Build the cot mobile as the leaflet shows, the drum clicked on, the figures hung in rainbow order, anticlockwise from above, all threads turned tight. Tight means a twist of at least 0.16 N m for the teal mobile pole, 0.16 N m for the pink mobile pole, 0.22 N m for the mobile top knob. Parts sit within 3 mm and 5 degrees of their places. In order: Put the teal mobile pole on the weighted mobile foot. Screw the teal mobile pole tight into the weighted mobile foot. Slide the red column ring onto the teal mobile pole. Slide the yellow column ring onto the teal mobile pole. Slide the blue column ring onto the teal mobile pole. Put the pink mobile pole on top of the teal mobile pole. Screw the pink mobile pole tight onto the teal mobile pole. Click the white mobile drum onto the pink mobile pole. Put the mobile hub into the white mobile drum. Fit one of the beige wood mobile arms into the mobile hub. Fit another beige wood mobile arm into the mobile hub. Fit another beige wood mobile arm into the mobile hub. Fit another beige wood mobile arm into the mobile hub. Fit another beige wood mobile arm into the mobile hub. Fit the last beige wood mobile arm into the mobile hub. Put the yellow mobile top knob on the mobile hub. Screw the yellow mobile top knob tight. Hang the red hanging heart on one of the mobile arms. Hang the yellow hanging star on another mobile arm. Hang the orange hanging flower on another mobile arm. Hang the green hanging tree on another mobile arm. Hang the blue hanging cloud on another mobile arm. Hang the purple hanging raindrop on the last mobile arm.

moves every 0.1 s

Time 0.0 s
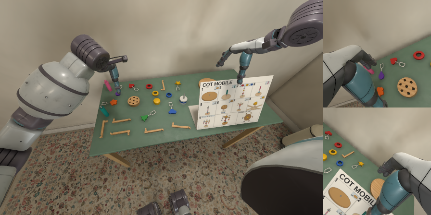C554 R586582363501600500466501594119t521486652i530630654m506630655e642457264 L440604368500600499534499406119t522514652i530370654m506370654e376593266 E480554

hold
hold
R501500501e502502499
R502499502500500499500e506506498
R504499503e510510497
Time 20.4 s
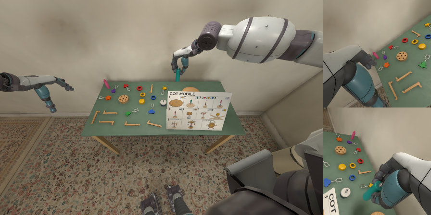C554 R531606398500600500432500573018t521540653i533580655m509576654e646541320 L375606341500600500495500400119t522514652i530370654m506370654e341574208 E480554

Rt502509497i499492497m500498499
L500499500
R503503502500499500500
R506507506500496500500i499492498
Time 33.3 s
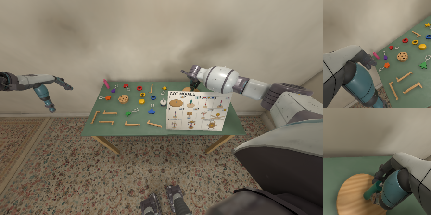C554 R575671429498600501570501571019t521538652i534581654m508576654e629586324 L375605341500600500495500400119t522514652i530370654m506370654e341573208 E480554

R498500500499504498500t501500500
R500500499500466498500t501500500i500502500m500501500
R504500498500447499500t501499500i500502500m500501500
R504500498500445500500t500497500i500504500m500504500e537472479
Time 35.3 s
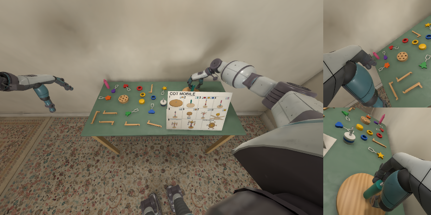C554 R576671430500600501403499522031t521532653i534584654m509584654e630585323 L375605341500600500495500400119t522514652i530370654m506370654e341573208 E480554

R498500502499450499500i500496500m500496500
R498500502500448499500t500505500i499500500m500495500
R497500502500450498500t501500500i499499500m500501500
R498499501499466498500t501503499i499498500m500500499
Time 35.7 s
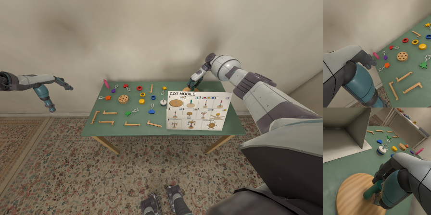C554 R575671431498600501411499455025t522537653i533583655m509581654e605586340 L375605341500600500495500400119t522514652i530370654m506370654e341573208 E480554

Rt501506498i500495499m500498499
Rt501512497i500493499m499494499
hold
Ri499494498
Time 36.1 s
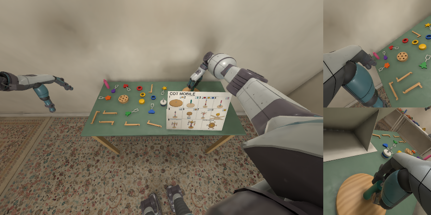C554 R575671431499600500413499450019t521539653i534581655m508577654e597585344 L375605341500600500495500400119t522514652i530370654m506370654e341573208 E480554

R501499500500509499500t502510498i499493498m500497499
R502500500500527499500
R503499499500544500500e568508460
R504498498500552501500
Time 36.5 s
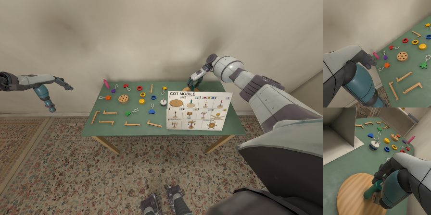C554 R575671431501600499401501489019t521540653i534581655m509577653e612587336 L375605341500600500495500400119t522514652i530370654m506370654e341573208 E480554

R503498498501552501500
R502498498501546501500e554492461
R501498498501541501500
R501499499501537501500
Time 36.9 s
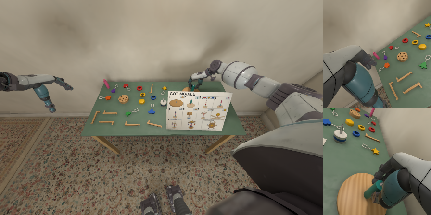C554 R576671430501600499413502550019t521540653i534581655m509577654e633585321 L375605341500600500495500400119t522514652i530370654m506370654e341573208 E480554

R501499499501533501500t503507498i498492498
R501499499501530501500
R501499499501529500500
R500499498501528500500e511497489
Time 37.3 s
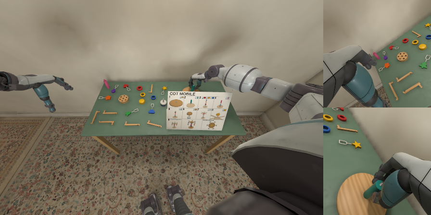C554 R576671430501600499441501581019t522540653i534581655m509577653e640580316 L375605341500600500495500400119t522514652i530370654m506370654e341573208 E480554

R500499498501528500500t502509498i498491498e506510487
R500499499501529500500e501521485
R500499499501530500500e496528486
R499500499501533499500t502508498i499492498e489539486
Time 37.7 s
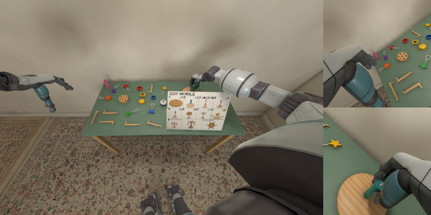C554 R575672430499600499478501598019t522540653i534581655m509577653e641587311 L375605342500600500495500400119t522514652i530370654m506370654e341574208 E480554

R499500499500541499500t502507498i499493498m500498499e478553486
R499500499500550499500t502506498
R499501499500555499500i499494498m500499499
R497504499499556498500t501505499i499495499m500501500
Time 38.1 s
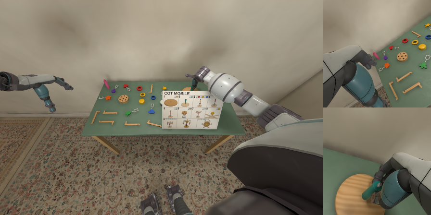C554 R575670431498600501545500589019t522539653i534581655m509576653e630605310 L375605342500600500495500400119t522514652i530370654m506370654e341574210 E480554

R495507499498556498500t500502500i500499500
R494509500498547498500t500501500i500501500
R495510501498509498500t501500499i500502500m500501500
R498511502498470498500i500502500m500502500e530487488
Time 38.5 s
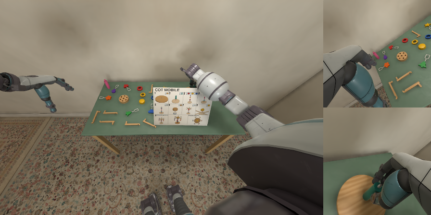C554 R574668432499600501574500567022t521538653i534582655m508580654e615615316 L376606342501600500495500400119t522514652i530370654m506370654e342574210 E480554

R504512500499448498500t501499500i500501500e554473479
R504505503500502501500t500496500i500504500m500500499e498501501 L506499504 B500500500
Rt500493501i500504500m500503500
Ri500502500m500505501
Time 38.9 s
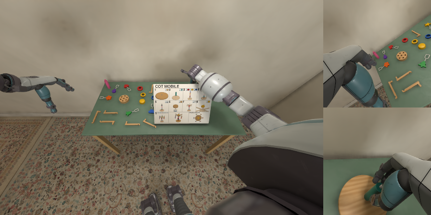C554 R573669431498600502569500572029t522534653i534585655m508582653e618613314 L375606342500600500495500400119t522514652i530370654m506370654e340574210 E480554

R500501504m501503501
hold
Ri500499500
R501499498t500497500i500502500m500503501
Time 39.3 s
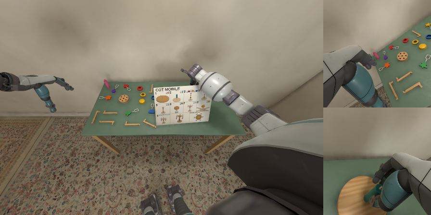C554 R574669431499600502569500572034t521531654i534585655m509585654e618613314 L375606342500600500495500400119t522514652i530370654m506370654e341574209 E480554

Rt500494500i500506500m500506500
R500501501
R500499500 L499502501
R500495499
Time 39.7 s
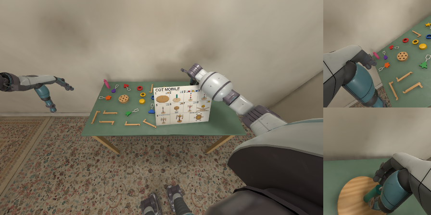C554 R574668431499600501570500572046t521525654i534591655m509591654e619612313 L375606342500600500495500400119t522514652i530370654m506370654e341574208 E480554

R500493499
R500485500
R500476500
R499463500
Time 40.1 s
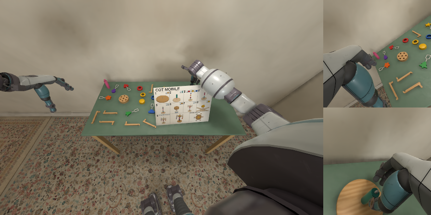C554 R574662431499600502570500572046t521525654i534591655m509591654e619611314 L375606342500600500495500400119t522514652i530370654m506370654e341574208 E480554

R499455498500499500500
R494453493503495500500e514485501
R487457485506490502500e523486492
R478467476508483505500e531487481
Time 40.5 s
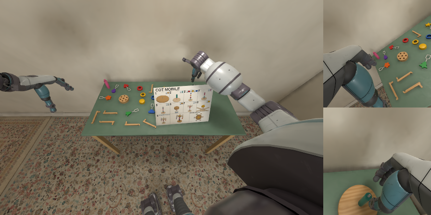C554 R570642427497600507563496578046t521525654i534591655m509591654e625605313 L375606342500600500495500400119t522514652i530370654m506370654e341574208 E480554

R472474470508477509500
R467477467504473512500
R466477467497472514500
R465477471490472513500
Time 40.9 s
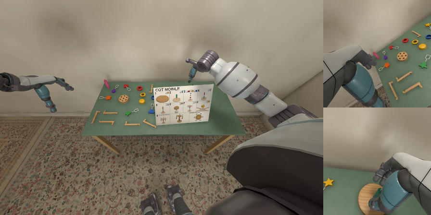C554 R556632415479598505531501595046t521525654i534591655m509591654e638600305 L375606342500600500495500400119t522514652i530370654m506370654e341574209 E480554

R465477474484473511500
R462477476479476505500
R460477476477478499500
R458478476477481492500
